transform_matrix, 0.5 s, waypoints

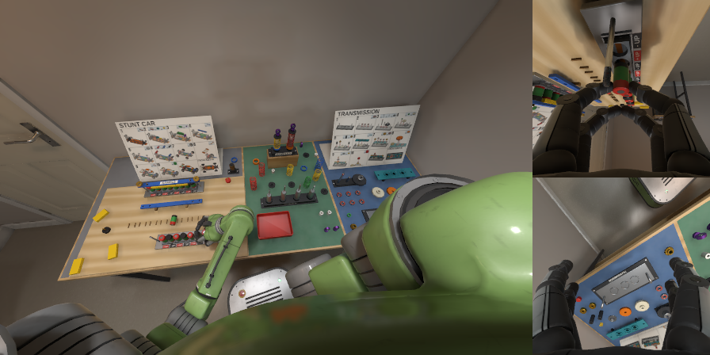R 112 -566 178, 0 0 -100, 68 73 0, 126, tips 18 -74 147, 18 74 147, -18 74 147, -18 -74 147. L 367 162 90, 28 65 -71, -93 37 -2, 17, tips 19 16 147, 18 -18 146, -18 -6 142, -18 7 143. Base. Camera 98 -22 788, 52 -16 -84, -29 -96 0
right matrix: -0.731 0.683 0.000 0.112 0.683 0.731 0.000 -0.566 -0.001 0.000 -1.000 0.178; gripper: 0.126; thumb: 0.018 -0.074 0.147; index: 0.018 0.074 0.147; middle: -0.018 0.074 0.147; ring: -0.018 -0.074 0.147
left matrix: -0.249 -0.928 0.278 0.367 -0.663 0.372 0.649 0.162 -0.706 -0.022 -0.708 0.090; gripper: 0.017; thumb: 0.019 0.016 0.147; index: 0.018 -0.018 0.146; middle: -0.018 -0.006 0.142; ring: -0.018 0.007 0.143
base: 0.000 0.000 0.000

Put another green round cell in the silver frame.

right matrix: -0.732 0.681 0.001 0.112 0.681 0.732 0.002 -0.565 0.001 0.002 -1.000 0.178
left matrix: -0.243 -0.931 0.273 0.367 -0.639 0.365 0.677 0.162 -0.730 -0.010 -0.683 0.083; gripper: 0.003; thumb: 0.019 0.007 0.144; index: 0.018 -0.004 0.141; middle: -0.018 -0.005 0.142; ring: -0.018 0.005 0.142
